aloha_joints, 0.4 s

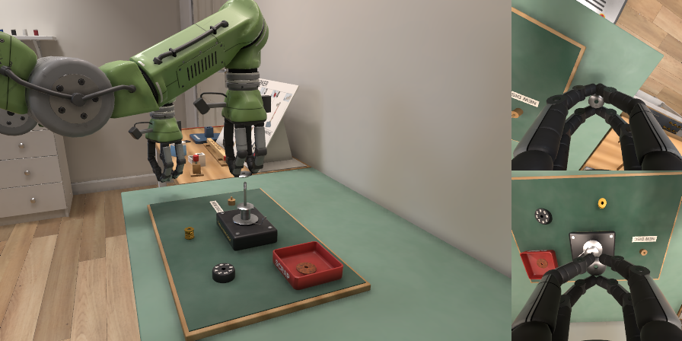R joints -20 6 45 64 118 150 47, 520 -41 153, 1 1 -100, -1 100 1, 5, tips 20 -10 146, 18 11 147, -18 5 145, -18 -7 146. L joints 6 -21 39 91 127 139 57, 407 230 64, 0 0 -100, -44 90 0, 0, tips 19 4 146, 18 -7 146, -18 -7 146, -18 4 146. Torso joints 733. Base. Camera 296 -670 369, 35 88 -32, 93 -37 0
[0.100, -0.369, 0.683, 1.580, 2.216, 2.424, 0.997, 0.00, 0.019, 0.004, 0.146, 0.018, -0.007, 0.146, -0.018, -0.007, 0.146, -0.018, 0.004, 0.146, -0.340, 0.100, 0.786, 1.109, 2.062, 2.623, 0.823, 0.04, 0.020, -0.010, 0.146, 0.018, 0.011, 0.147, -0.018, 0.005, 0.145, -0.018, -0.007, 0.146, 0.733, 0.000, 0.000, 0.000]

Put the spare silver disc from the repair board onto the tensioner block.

[0.099, -0.370, 0.683, 1.581, 2.215, 2.424, 0.998, 0.00, 0.019, -0.005, 0.141, 0.018, 0.007, 0.139, -0.018, 0.006, 0.140, -0.018, -0.010, 0.139, -0.327, 0.084, 0.802, 1.107, 2.049, 2.631, 0.800, 0.00, 0.019, -0.003, 0.144, 0.018, -0.001, 0.142, -0.018, -0.001, 0.143, -0.018, 0.001, 0.143, 0.733, 0.000, 0.000, 0.000]
